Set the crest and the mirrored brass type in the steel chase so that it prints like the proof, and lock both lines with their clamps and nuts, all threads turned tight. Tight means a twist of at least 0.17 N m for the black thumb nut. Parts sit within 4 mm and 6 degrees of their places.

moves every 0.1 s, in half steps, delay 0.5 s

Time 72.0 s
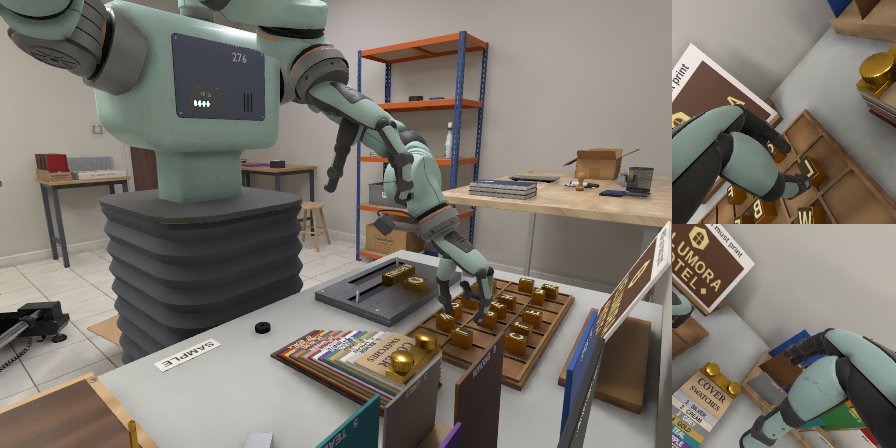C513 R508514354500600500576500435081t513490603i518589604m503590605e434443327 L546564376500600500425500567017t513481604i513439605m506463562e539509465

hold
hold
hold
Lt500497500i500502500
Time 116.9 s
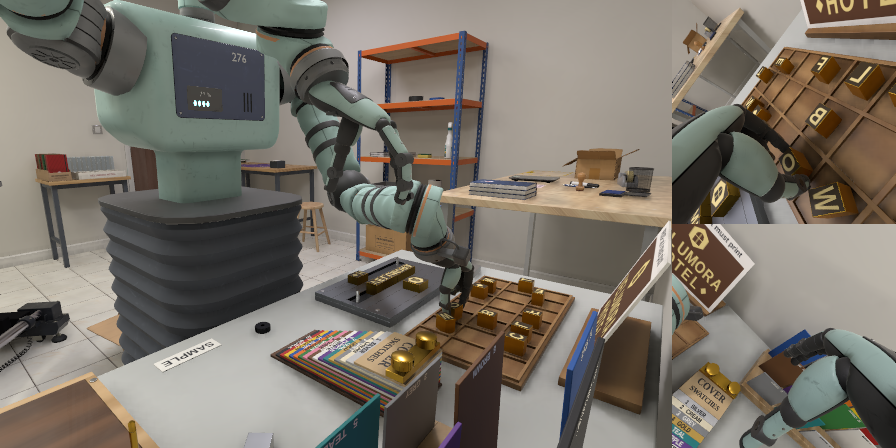C513 R508514354500600500576500435081t513490603i518589604m503590605e434443327 L550570397500600500424501435017t513482604i512439605m506464563e507528453

Lt500498500i500503500
Lt500495499i501504499m499500499
Lt501491498i502509498m500500498
Lt501486496i502513496m500500497
L499482502m500500497
L499458502i501513496m500500497
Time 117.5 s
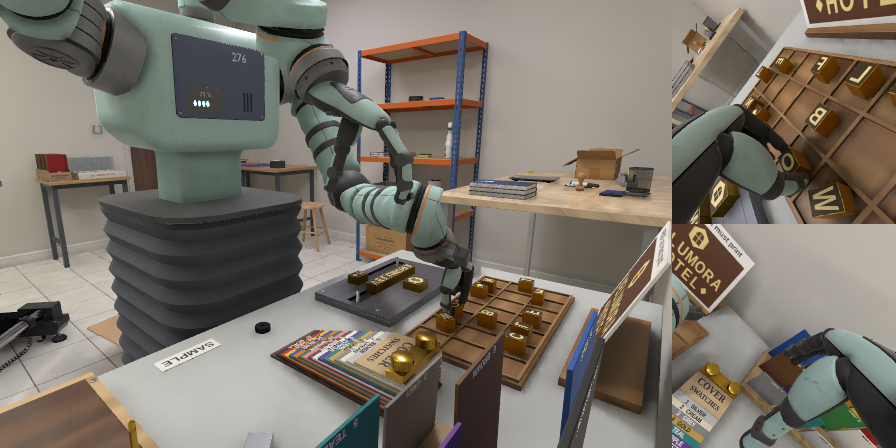C513 R508514354500600500576500435081t513490603i518589604m503590605e434443327 L550570397500600500424500435013t513479605i512443605m506464563e507528453

L489446513499512502500m500500497
L473448533499532502500e470530541
L460462553497548503500m500500497e468542574
L454478565497558503500
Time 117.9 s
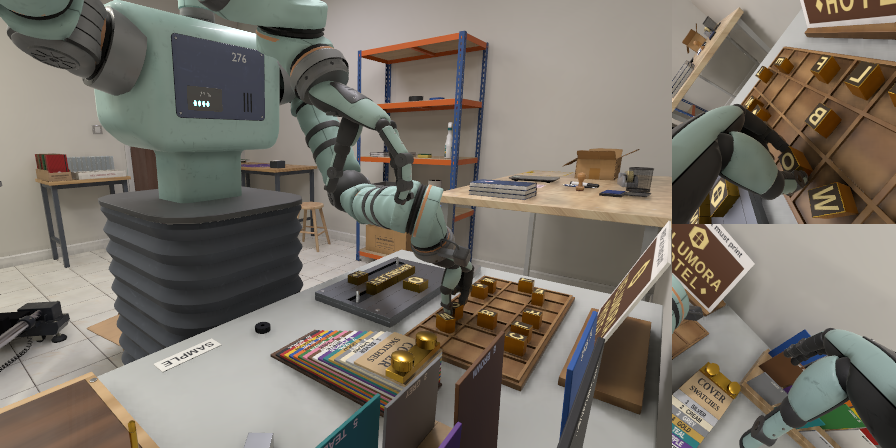C513 R508514354500600500576500435081t513490603i518589604m503590605e434443327 L550568397500600500424500435010t513477604i513444605m506464560e507528453

L451492569499564504500
L449498568501566504500m500500498
L447502567503566505500e544492627
L447502567502564507500e559472627
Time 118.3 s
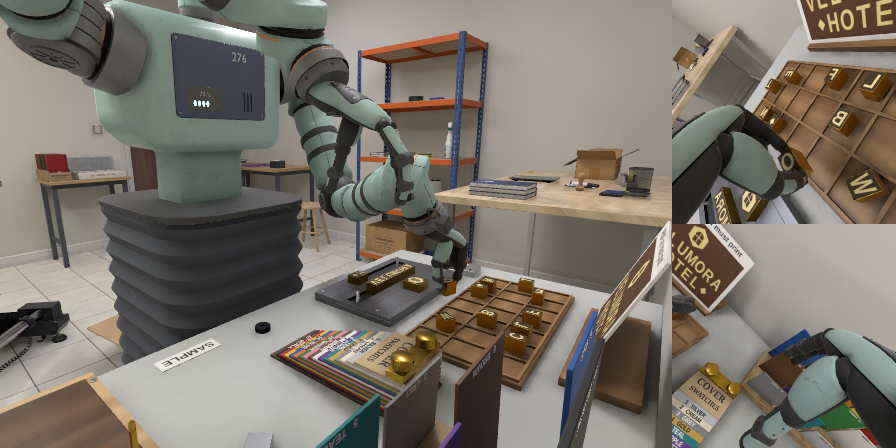C513 R508514354500600500576500435081t513490603i518589604m503590605e434443327 L545558403498600498412498452010t513477604i512444605m506464557e501535461

L447504567502564507500
L446506567504566508500m500499499
L446508565504564508500
L451512562504558508500
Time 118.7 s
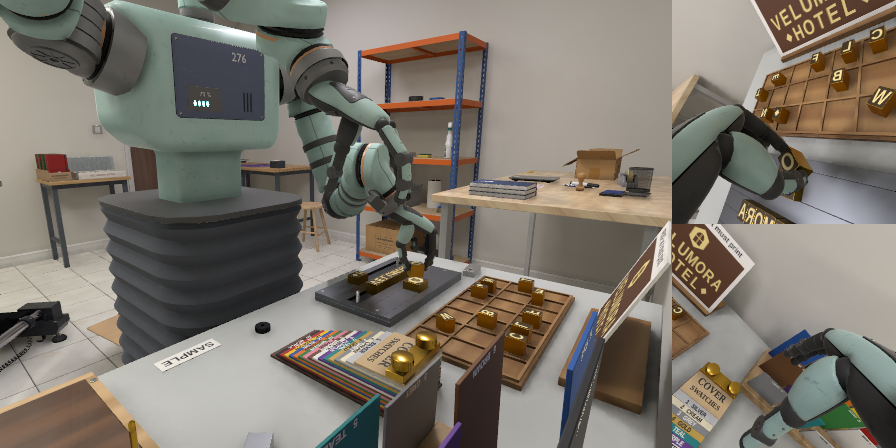C513 R508514354500600500576500435081t513490603i518589604m503590605e434444327 L534558418496600499400496500010t513477604i512444605m506464554e506537489

L462522549503546505500
L479532527501526503500e516462534
L491526510501510503500
L497512503
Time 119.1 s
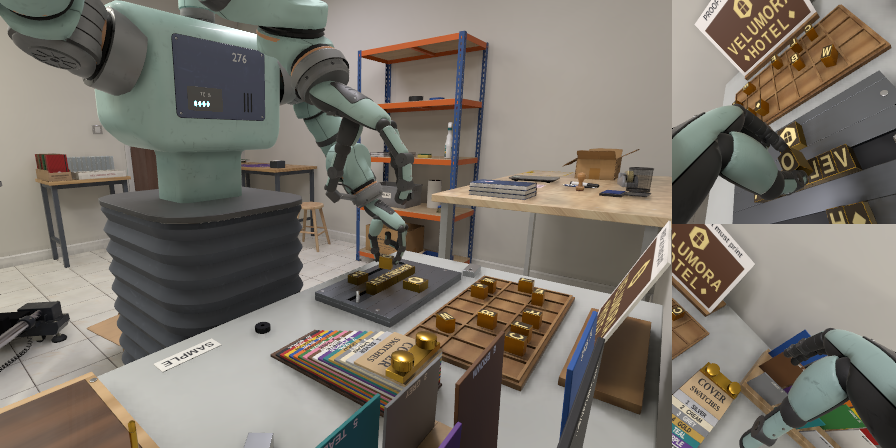C513 R508514354500600500576500435081t513490603i518589604m503590605e434444327 L524559431493600503409492541010t513477604i512444605m506463553e516529509

hold
hold
hold
hold
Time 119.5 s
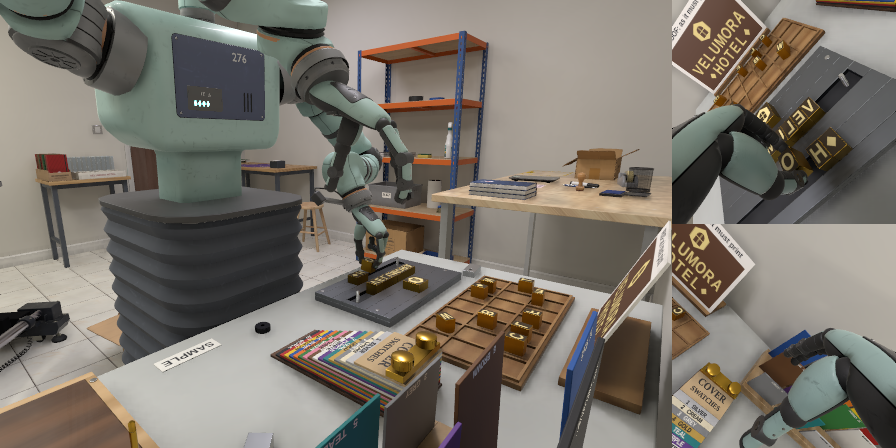C513 R508514354500600500576500435081t513490603i518589604m503590605e434444327 L517565439492599507425489565011t513477604i512444605m506463553e522517524

hold
L496496499
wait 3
L496502501
L496506501
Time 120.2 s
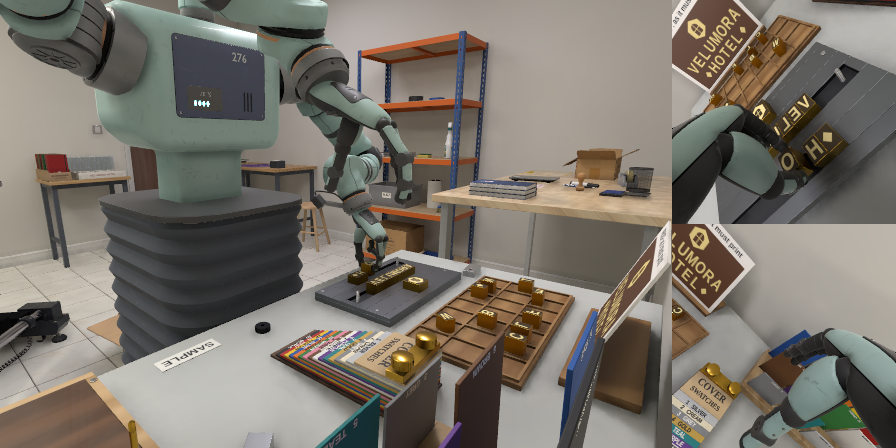C513 R508514354500600500576500435081t513490603i518589604m503590605e434444327 L517566439492599507425489565011t513477604i512444605m506463553e522517524

L496506501
L498504499498500499500
L500502500496500499500
L500500500495500496500
L498502499494500492500
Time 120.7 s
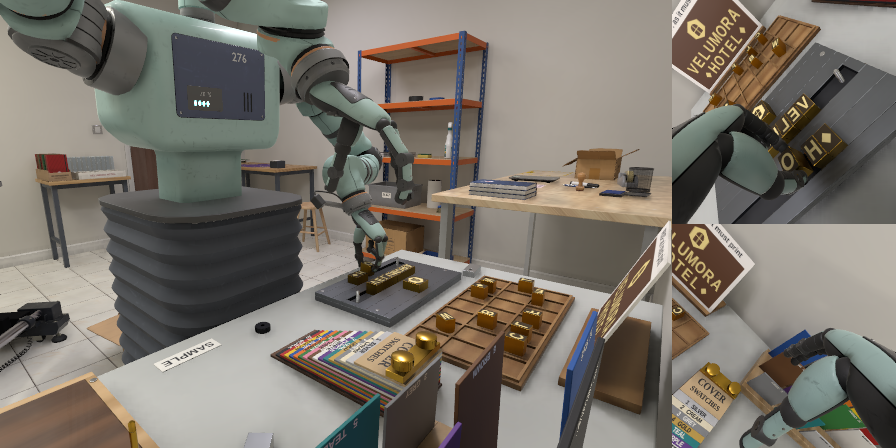C513 R508514354500600500576500435081t513490603i518589604m503590605e434444327 L517566439491599507425489565011t513477604i512444605m506463553e521517524

L494502500491500489500
L493502502492500491500
L492500500494500494500
L492498498
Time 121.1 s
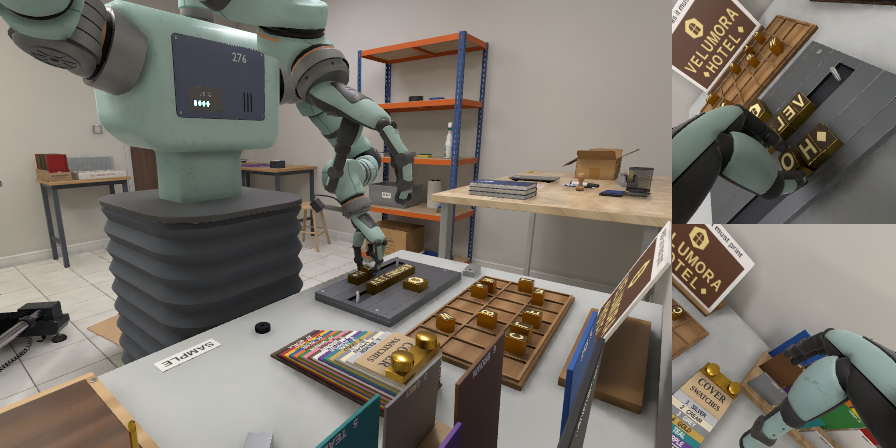C513 R508514354500600500576500435081t513490603i518589604m503590605e434444327 L517568439492599506425490565011t513477604i512444605m506463553e521517524

L492498498
hold
hold
L496498499t502490498i502509498
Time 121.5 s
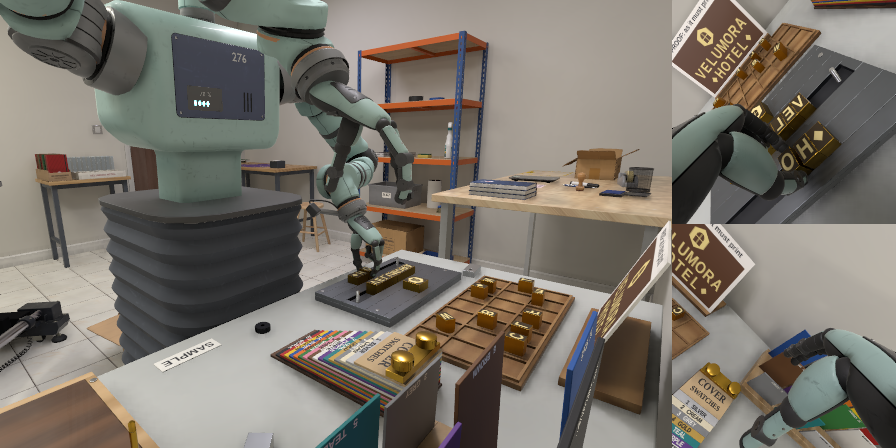C513 R508514354500600500576500435081t513490603i518589604m503590605e434444327 L516569439499600500425499566011t513477604i512444605m506463553e518518527

Lt501497499i501503499
Lt500501500i500499500
Lt500501500i500499500
Lt500502500i500499500
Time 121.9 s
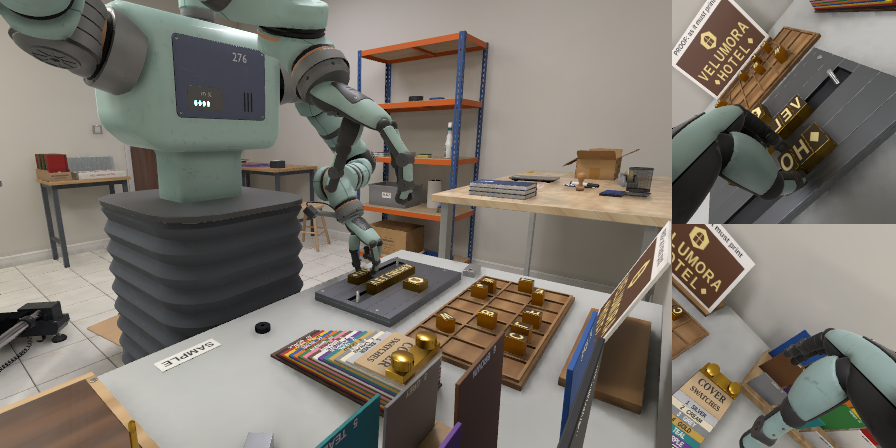C513 R509514354500600500576500435081t513490603i518589604m503590605e434444327 L516569438500600499424500566012t512478604i513443605m506463553e517518526

Lt500502500i500498500
hold
Li500499500
L499492502t501502500m500501504
L504470501i500499500m500501506
L516450497m500501507
L551454491501498498500m500500505e541474490
L584468485501496498500m500500504
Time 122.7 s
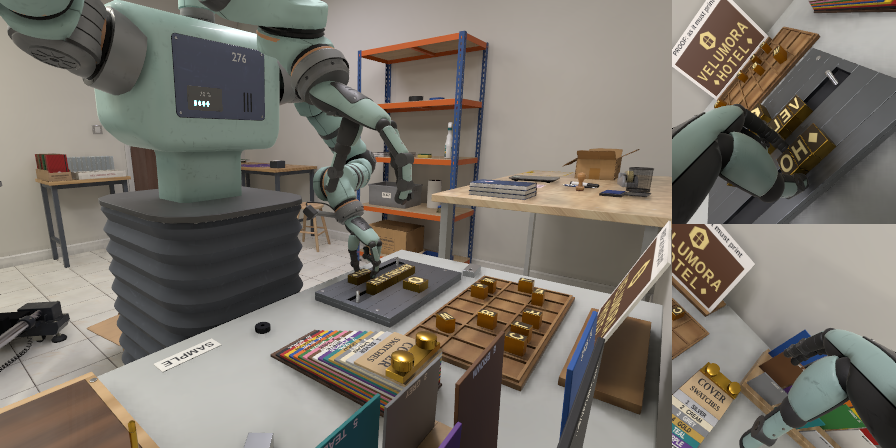C513 R508514354500600500576500435081t513490603i518589604m503590605e434444327 L515569438499600499425500566016t512480604i512441605m506463553e517519526

L602480484500496500500m500500502
L608486483
L606490483500498500500m500499501
L606494483501496498500
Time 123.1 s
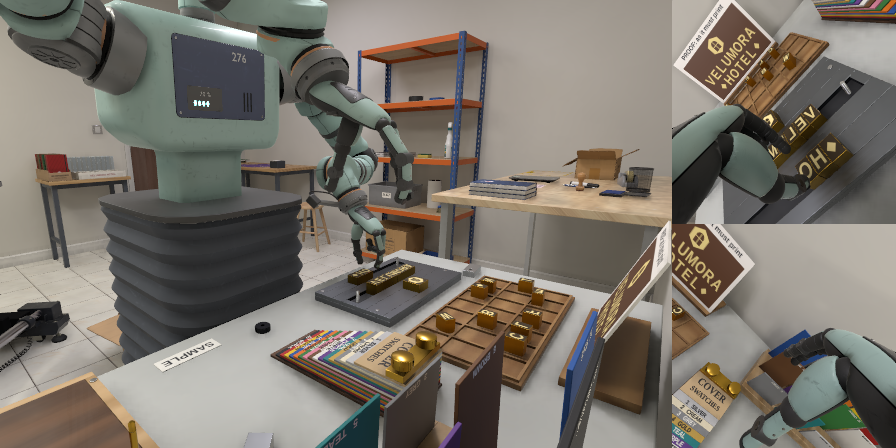C513 R508514354500600500576500435081t513490603i518589604m503590605e434444327 L521561437500600499424501565017t513482604i512440605m506464560e522515526

L606494483501496498500e535472475
L604496482e532474470
L605496480500496500500e527482467
L604496482e527488462
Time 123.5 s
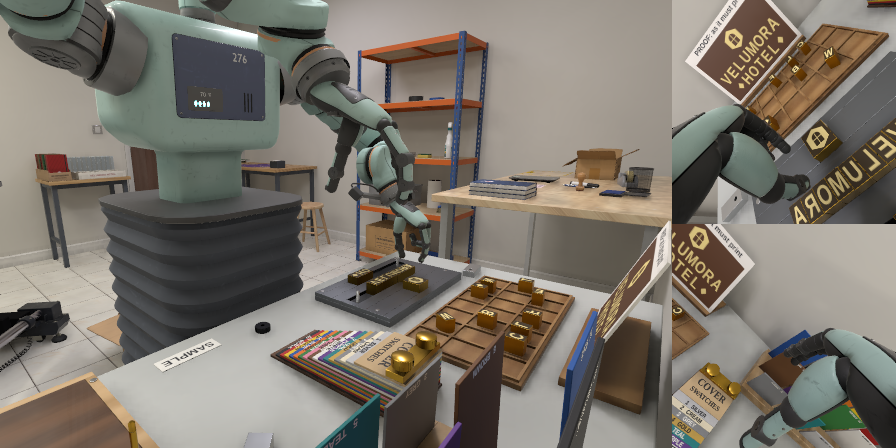C513 R509514354500600500576500435081t513490603i518589604m503590605e434444327 L545559433499600500423500564017t513482604i512439605m506464562e532506523

L600496483499496497500e523492459
L593496485
L575496488
L553498491501498498500
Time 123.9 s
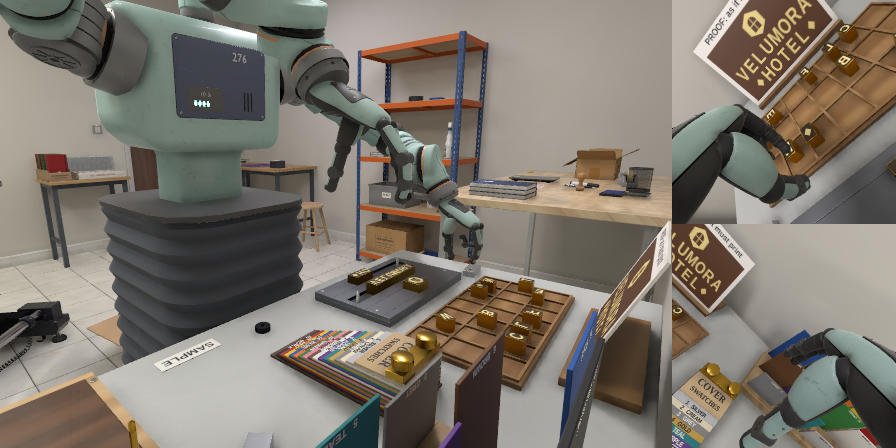C513 R509514354500600500576500435081t513490603i518589604m503590605e434443327 L569558429499600500421499561018t513482604i512439605m506463562e540501516

L525498495
L505496497
hold
hold
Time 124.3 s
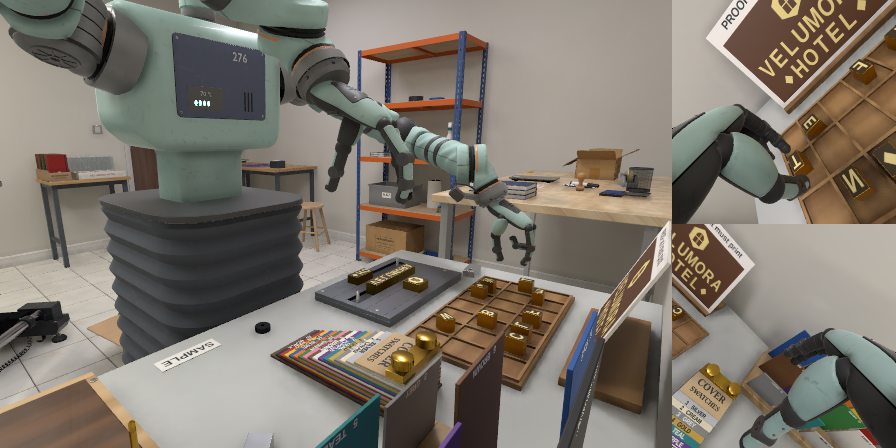C513 R509514354500600500576500435081t513490603i518589604m503590605e434443327 L590558426499600500420500560018t513482604i512439605m506463562e544499508

hold
hold
L497512501
L497526501
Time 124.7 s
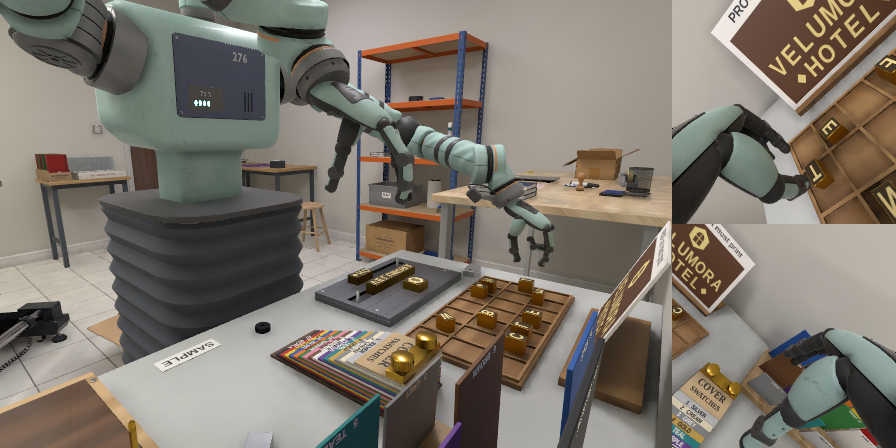C513 R509514354500600500576500435081t513490603i518589604m503590605e434443327 L594558425500600500420500559018t513482604i512439605m506463562e545499506

L498532499
L496536499
L497532501
L497524501
L497512501
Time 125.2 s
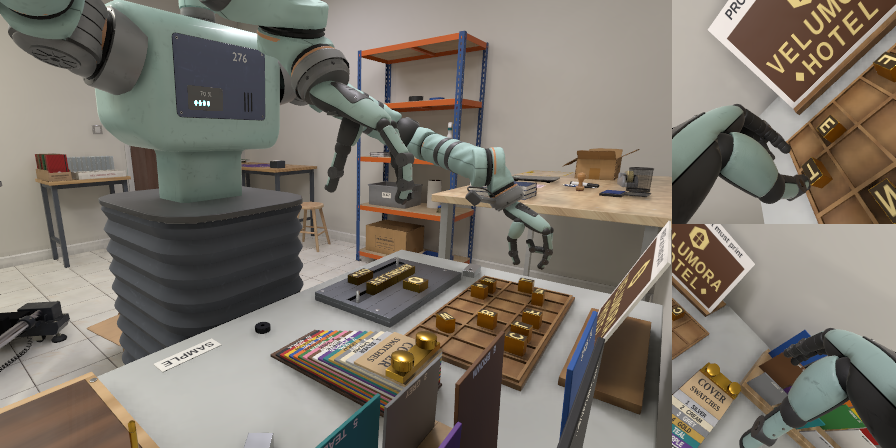C513 R509514354500600500576500435081t513490603i518589604m503590605e434443327 L593560425500600500420500559018t513482604i512439605m506463562e545499506

hold
L496496499
hold
L498496499500502500500
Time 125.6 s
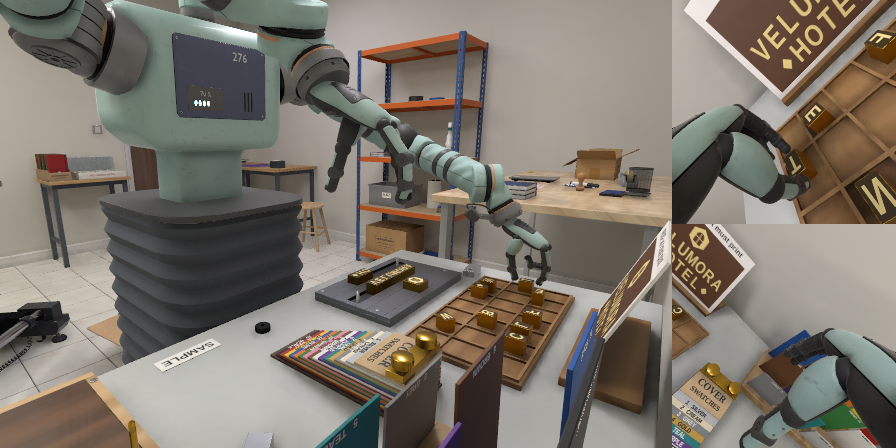C513 R509514354500600500576500435081t513490603i518589604m503590605e434443327 L593568425500600500420500559018t513482604i512439605m506463562e543503504

hold
Lt500496500i500504500
hold
Li500504500
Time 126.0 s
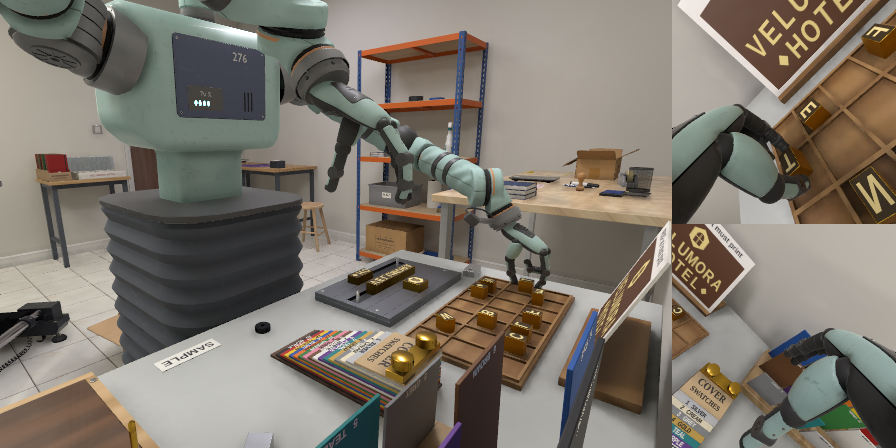C513 R509514354500600500576500435081t513490603i518589604m503590605e434443327 L593570425500600500420500559018t513482604i512439605m506463562e543504503

Lt500500501i500501500
Lt500495499i501506499m500500499
Lt501490497i502511497m500500497
Lt501487496i502513496
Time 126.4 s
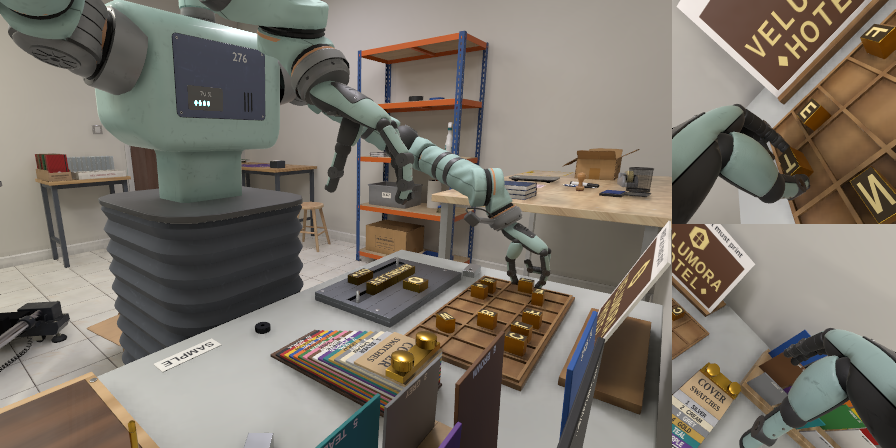C513 R509514354500600500576500435081t513490603i518589604m503590605e434443327 L593570425500600500420500560015t513480604i513441605m506463562e543504503

Lm500500497
L497480501t501487497i501512497m500500497
L497454501
L486444504500514500500m500500497
L464452508502540501500
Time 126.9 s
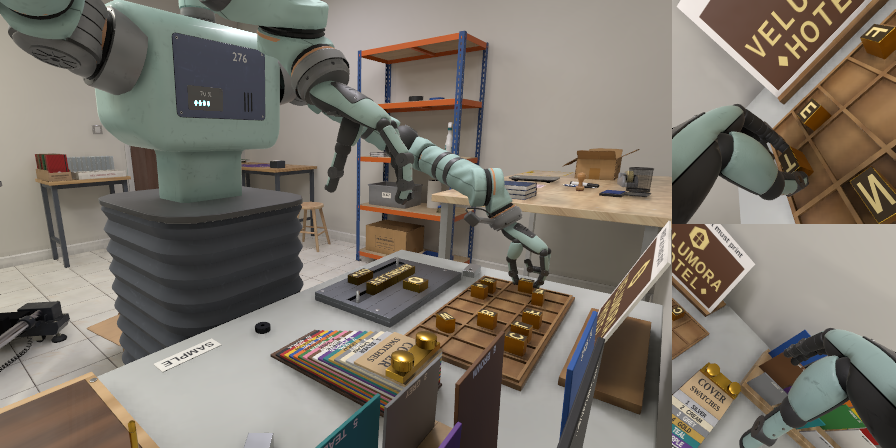C513 R509514354500600500576500435081t513490603i518589604m503590605e434443327 L593570425500600500420500560011t513478604i513444605m506463561e543504503

L448466511502560501500
L443480514501568503500t501488497i502513496m500500498
L443490514501570503500
L443492514501570503500
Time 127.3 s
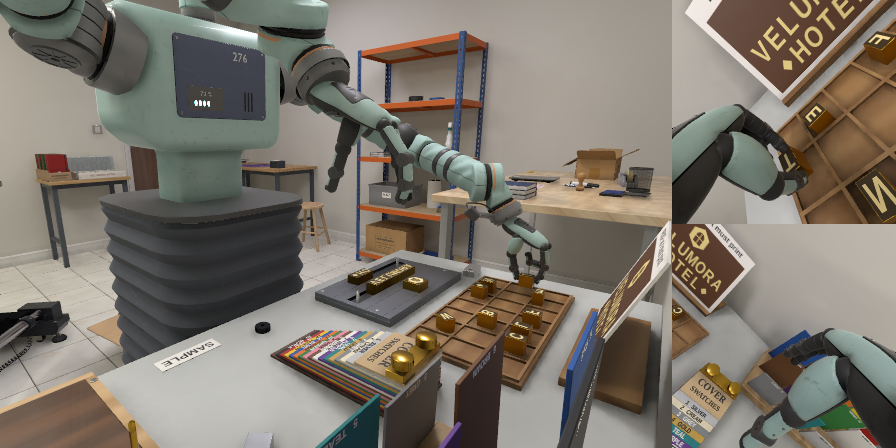C513 R509514354500600500576500435081t513490603i518589604m503590605e434443327 L593564425500600500421500561011t513477604i512444605m506463557e544500506

L443492514501570503500m500499498
L441494513502570501500
L440496511504570501500
L442496511504572501500
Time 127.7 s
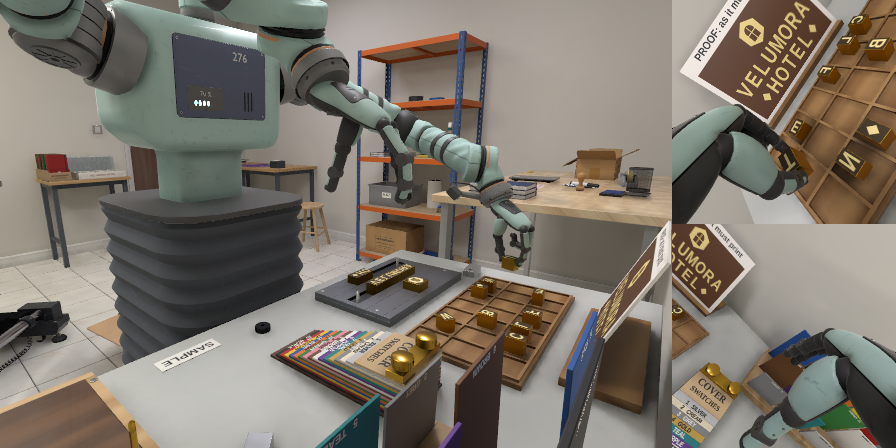C513 R508514354500600500576500435081t513490603i518589604m503590605e434443327 L584558428500600501450499586011t513477604i512444605m506463555e545493512

L441496513502572501500
L441498513502570501500
L441498513503570499500
L441498513503570499500
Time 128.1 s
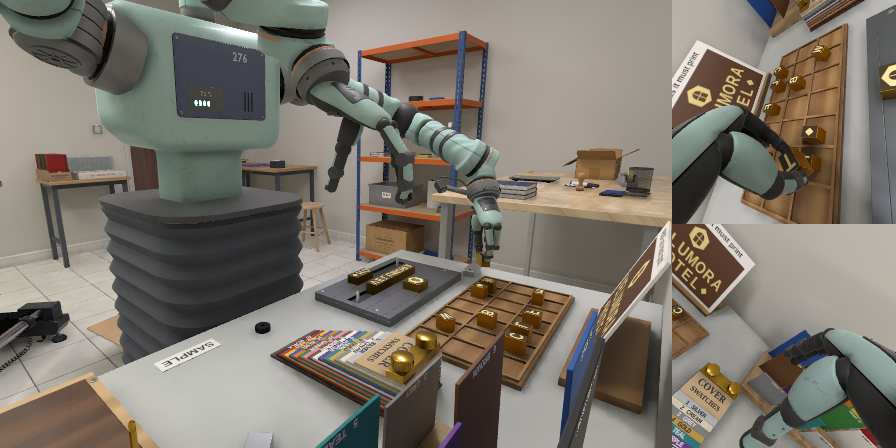C513 R509514354500600500576500435081t513490603i518589604m503590605e434443327 L570558431501600503507496600011t513477604i512444605m506462553e545489515

L441500513503570499500
L441500513503570499500
L441498515503572499500
L441498513503570499500
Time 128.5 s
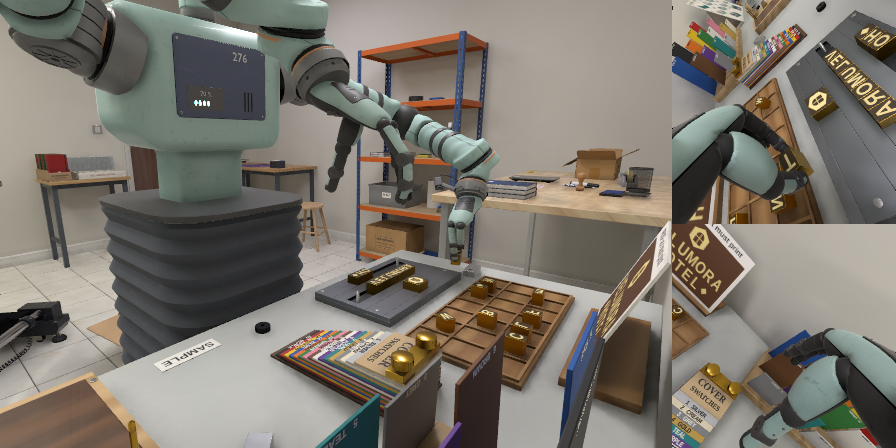C513 R509514354500600500576500435081t513490603i518589604m503590605e434443327 L558558434503600504557495582011t513477604i512444605m506462553e546491513

L440500512503570499500
L439502514503570499500
L441502515501570498500
L443502514501570498500
